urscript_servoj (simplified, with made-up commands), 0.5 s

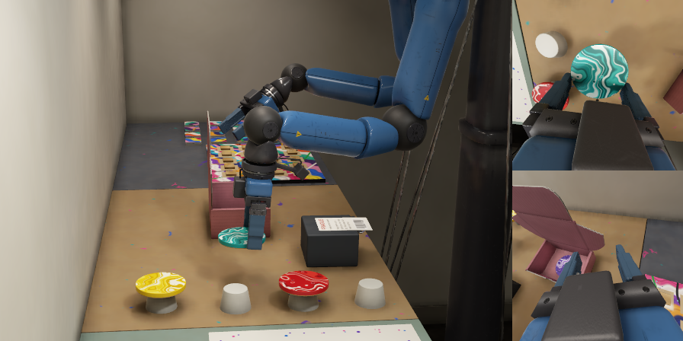R joints 7 -18 118 34 -51 -40, 493 -168 189, 78 35 -53, 41 -91 0, 66. L joints 17 9 94 1 -98 -18, 491 335 104, 9 1 -100, -3 -100 -1, 93. Torso joints 831. Base. Camera 652 1876 717, -10 -95 -30, -99 11 0
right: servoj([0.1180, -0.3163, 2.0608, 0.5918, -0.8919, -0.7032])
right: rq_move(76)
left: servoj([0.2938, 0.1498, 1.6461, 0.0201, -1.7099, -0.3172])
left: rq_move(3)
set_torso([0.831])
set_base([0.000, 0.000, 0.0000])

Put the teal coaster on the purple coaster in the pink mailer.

right: servoj([0.1193, -0.3162, 2.0603, 0.5935, -0.8924, -0.7050])
left: servoj([-0.0694, 0.0424, 1.7933, -0.0055, -1.7488, 0.0405])
left: rq_move(30)
set_base([0.000, 0.000, 0.0002])
